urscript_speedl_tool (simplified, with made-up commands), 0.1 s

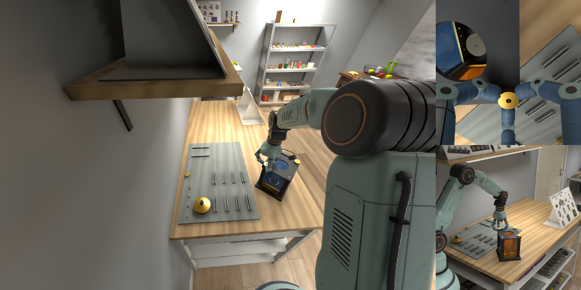R 232 538 460, 0 100 -1, -95 0 -32, 21, tips 0 -18 132, 17 8 132, -16 9 132. Base. Head -5 41. Camera 712, 0 66 75, 100 0 0

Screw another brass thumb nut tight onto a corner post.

speedl(in_tool([0.000, 0.000, 0.000, -0.02, 0.00, 2.25]), a=5)
rq_move(245)
set_thumb([0.000, 0.000, 0.000])
set_index([0.000, 0.000, 0.000])
set_middle([0.000, 0.000, 0.000])
set_base([0.000, 0.000, 0.00])
set_head([0.00, 0.00])
